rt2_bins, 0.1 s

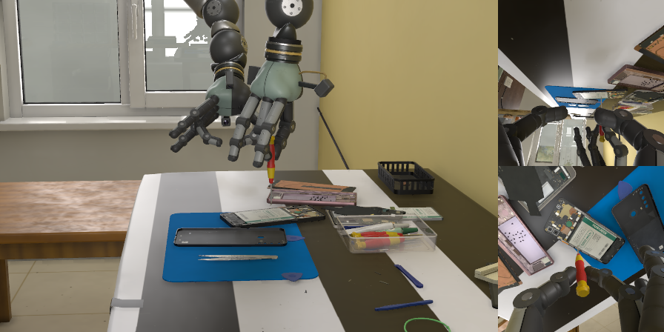R 412 116 809, -11 -1 -99, -56 -82 7, 5, tips 0 -13 144, 23 78 145, 0 10 146, -23 78 145. L 348 270 788, 0 -71 -71, 100 0 0, 29, tips 0 24 129, 23 -102 129, 0 -23 131, -23 -103 129. Base. Camera 321 -1054 1051, 4 97 -22, 100 -4 0

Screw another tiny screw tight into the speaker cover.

0 121 125 128 128 129 170 255 128 128 128 128 128 128 128 128 128 128 128 128 128 128 128 128 128 128 196 128 128 128 128 128 128 128 128 128 128 128 128 128 128 128
